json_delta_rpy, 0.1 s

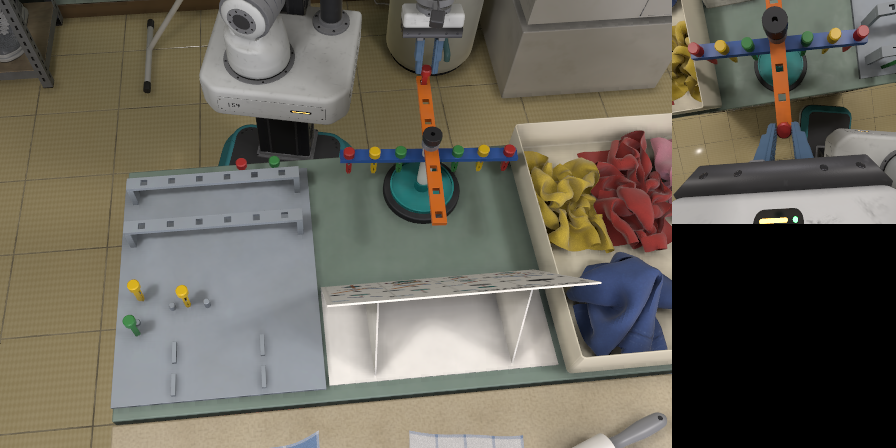R 205 376 209, 27 3 -96, 15 -99 1, 21. Camera 1157 313 1208, -50 -6 -87, -13 99 1

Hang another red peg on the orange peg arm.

{"arm": {"position": {"x": 0.1, "y": -0.4, "z": -7.5}, "grip": 0.00}}
